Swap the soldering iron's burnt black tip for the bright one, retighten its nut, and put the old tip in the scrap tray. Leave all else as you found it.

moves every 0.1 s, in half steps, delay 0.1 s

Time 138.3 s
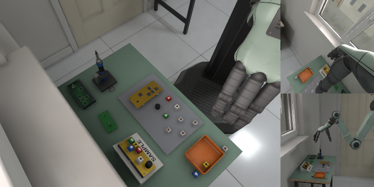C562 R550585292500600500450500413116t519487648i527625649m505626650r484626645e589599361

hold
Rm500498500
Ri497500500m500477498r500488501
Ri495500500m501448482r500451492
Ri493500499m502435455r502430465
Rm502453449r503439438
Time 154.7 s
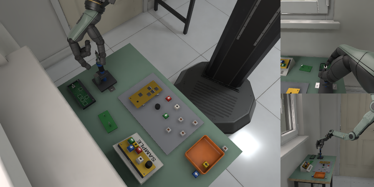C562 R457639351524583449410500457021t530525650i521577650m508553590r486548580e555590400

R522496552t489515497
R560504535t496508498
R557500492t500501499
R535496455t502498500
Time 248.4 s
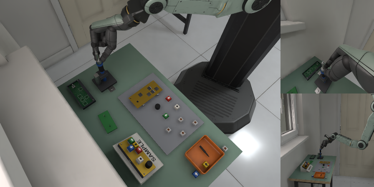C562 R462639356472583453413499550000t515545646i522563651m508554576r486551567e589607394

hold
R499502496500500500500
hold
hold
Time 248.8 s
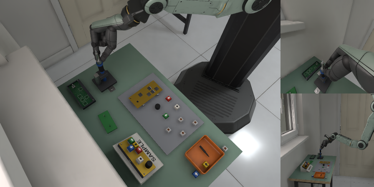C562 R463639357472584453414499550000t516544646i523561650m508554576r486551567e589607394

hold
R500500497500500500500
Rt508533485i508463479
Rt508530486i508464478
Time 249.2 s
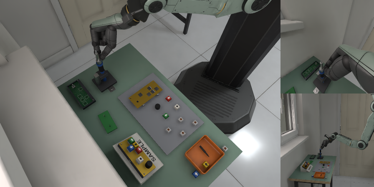C562 R463639358472584453414500551000t514549645i523557649m508554576r486551567e589607394

Rt509528487i508466479
Rt509527487i509467480
R501500499500500500500t509526487
Rt508525486i509468480
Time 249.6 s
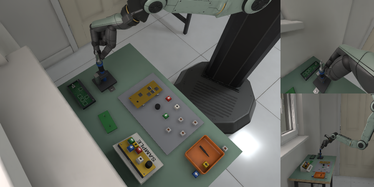C562 R462640358472584454414500551000t513550645i523556649m508554576r486551567e589607394

Ri509469481
Rt508522488i508476486r500500501
Rt508522488
Rt507520489i509478487m500499501
Rt505508495i506492495m500498504r500499504
Rt503489501i502515503m500500507r500497508
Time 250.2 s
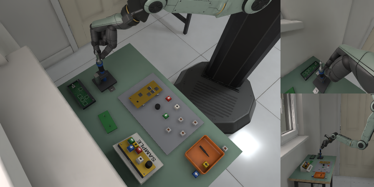C562 R463640358472584454414500551000t513550643i523556648m508554576r486551568e589607394

Rt502479503i500528505m500499511r500499508
Rt500476505i493530505m500499509r500499507
R500498497t500486503i495517501m500499506r500500505
Rt502497502i498503499r500499503
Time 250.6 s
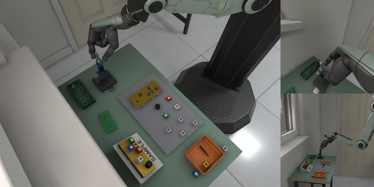C562 R463640358472584454414500551015t516533645i525581652m508552587r487549577e589607394

Ri499497499
R500500497t502502501i499496499
R501500483497498503500t501502501i498497499
R502500475497494503500t501502501i499498499
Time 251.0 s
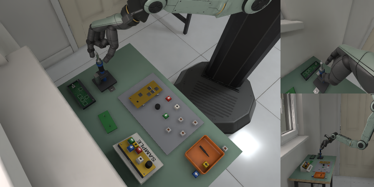C562 R463639357472584453414500551019t518530647i523583651m508552589r487548580e589607394

R500500484499484501500t501502501i499499500
R496498498499474501500
R496500504500470500500i499499500
R496500504500470500500
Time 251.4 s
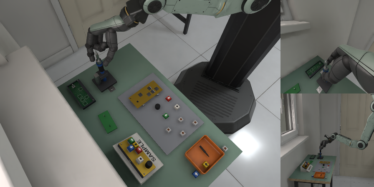C562 R463639354477583449409499540016t519532648i521581651m508552589r487548580e588607394

R496500501500468500500t500501500
R497498500500468500500
R496498501499470501500
R497500503499470499500
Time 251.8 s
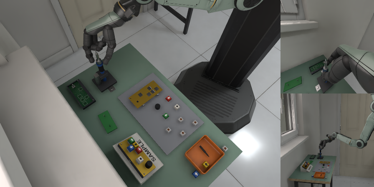C562 R462639354491583445401499514015t519533648i521580651m508552589r487548580e582605397

R496498501499470499500t501500501
R496500501500470500500
R497500500500470500500
R497498500500474500500t500501500
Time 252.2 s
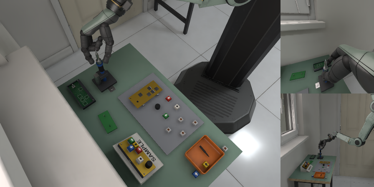C562 R462639354504583445400499491015t519533649i521580651m508552589r487548580e574602399

R499498501500486500500
R499500501
hold
hold
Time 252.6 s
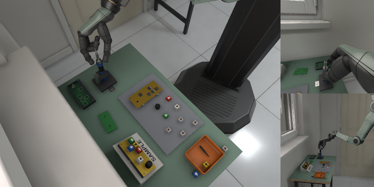C562 R462639354509583445402499482014t519533649i521580651m508552589r487548580e571601399

hold
Rt500501500i500498500
Rt500505500i500494500
Rt500505500i500494500
Rt500505500i501493500
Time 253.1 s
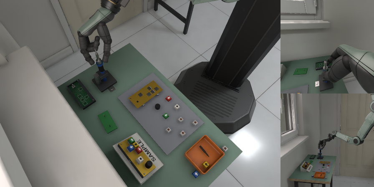C562 R462639354509583445402499482012t519535649i521578651m508552589r487548580e571601399

Rt500505500i501493500
Rt500500499i501494500
Rt501508497i501492497
Rt502523492i504478491m500500497r500500497
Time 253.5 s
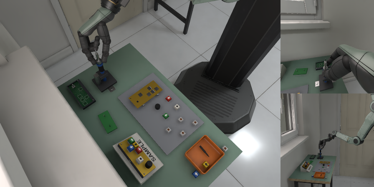C562 R462639354509583445402499482005t519538649i521572651m508552589r487548580e571601399

R501500499t504536485i507465482m500500496r500500496
R501498499500502500500t505539483i507462480
R501498499499516501500t505535485i506465482m500500496r500500497
R504498499499530501500t505528489i505471487m500500496r500500497
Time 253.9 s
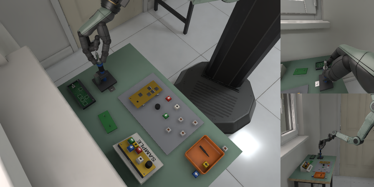C562 R462639354509583445401499483002t518541648i522570650m508552586r487548576e571601399

R506498498500536500500t505525491i504475490m500500496r500500497
R504500496500538500500t506528489i504471487m500500496r500501497
R504500496500540500500t507531487i504467484m500500496r500501497
R503498495500536503500t509535485i505464481r500501497
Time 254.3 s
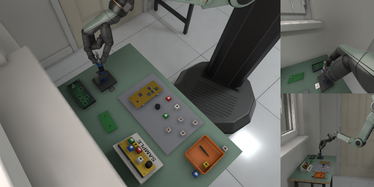C562 R462639355495583444400500508000t517542648i524570651m508552581r487549573e580605398

R502500493500522503500t510536484i505463480m500501497r500501497
Rt512536484r500501497
R499500496m500501498r500501498
hold
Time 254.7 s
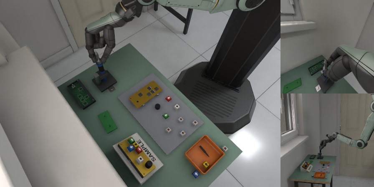C562 R462639354485583446403499525000t514543647i522569650m508553577r486550569e585606396

R498500494500502500500
R498500491500510500500t515535484r500501499
R499502487501518501500
R499502487500522503500
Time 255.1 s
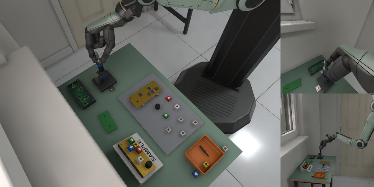C562 R462639354483583447405500530000t513544647i523569650m508554576r486551567e586607395

R498502489499520501500
R498502489500518500500t518534485i507463480
R498502489501518501500
R496502490500512503500
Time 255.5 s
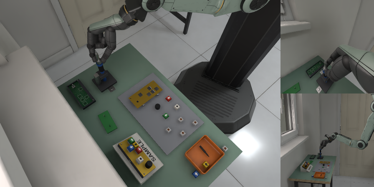C562 R462639354476583450410500543000t511545646i522569650m508554576r486552567e588607394

Rt521534485i507464481
hold
Rt522534484
R499502499500500500500
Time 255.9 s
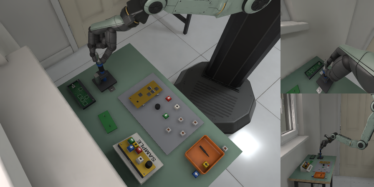C562 R463639354474583451411499546000t511545646i522569650m508554576r486552567e588607394

Rt523534484
Rt511531486
hold
hold
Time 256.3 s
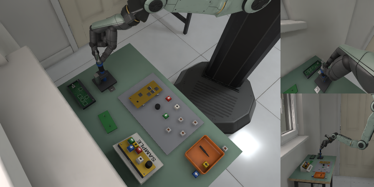C562 R463639356474583451411500546000t517547646i522564648m508554576r486552567e589607394

hold
hold
R493498480t504518493i503482492
R492498475t500502499i500498499
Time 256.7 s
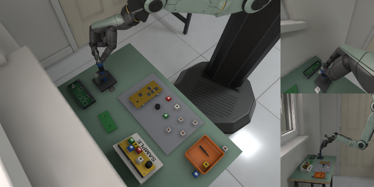C562 R463639356474583451412500547000t516547646i522565649m508554576r486552567e588607394

R492500475498500504500t501499500i500501500
R493500477
Rt505499501
Rt506498501i501497499
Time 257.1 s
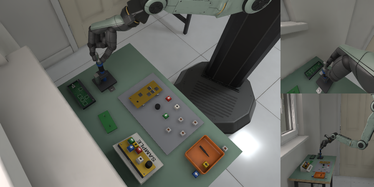C562 R462639354473583451412499547000t510546645i521570650m508554576r486552567e588607394

Rt508495501i500500498
Rt511488503i499506499m500499506r500498505
Rt514481504i498513500m500499505r500497508
R496502490500500500500t515477503i498518500m500499509r500498509
Rt503485501i498515501r500499507
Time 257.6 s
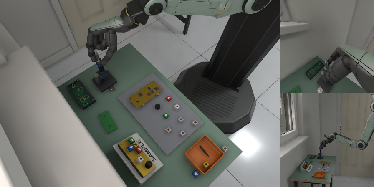C562 R462639352473583451411499546016t521532648i520579649m508553581r487549573e588607393

Rt497493500m499501505r500500505
R500498503i500503501m499500505
Rt497501500
Rm500500502
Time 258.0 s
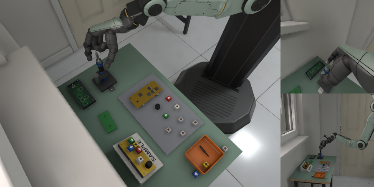C562 R462639353473583451412499547032t521521649i519591650m508553587r487549579e588607393

Ri500499500m500500501
R501496499
R501492499
R500486500
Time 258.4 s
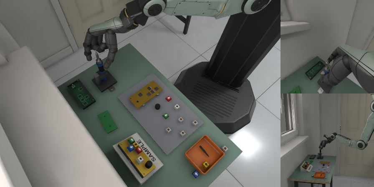C562 R462639353473583451412499547031t520522649i519591650m508552589r487549579e588607393

R500476500
R507460505504498499500
R518440514510494496500
R527428522516490494500
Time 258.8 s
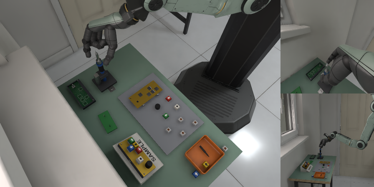C562 R462633353473583452411498546031t520522649i519591650m508552589r487549579e587607393

R534422526520488493500
R537422526520488493500
R535424525517488493500
R530436522516490494500
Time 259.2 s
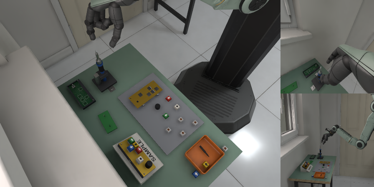C562 R471615360481591463408496538031t520522649i519591650m508552589r487549579e584606393

R522454516512494495500
R514472509
R505488503503498497500
R501496501
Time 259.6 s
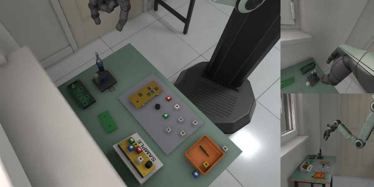C562 R475607363484594468406496535031t520522649i519591650m508552589r487549579e582605392

hold
R500500500
hold
hold
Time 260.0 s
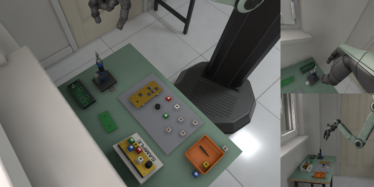C562 R475606363485594469406496534031t520522649i519591650m508552589r487549579e582605392

hold
hold
hold
hold
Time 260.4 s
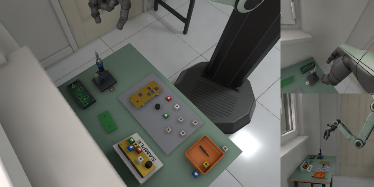C562 R475606363485594469406496534031t520522649i519591650m508552589r487549579e582605392

hold
hold
hold
hold
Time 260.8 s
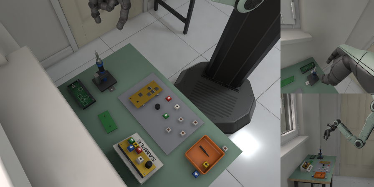C562 R475606363485594469406496534031t520522649i519591650m508552589r487549579e582605392

done
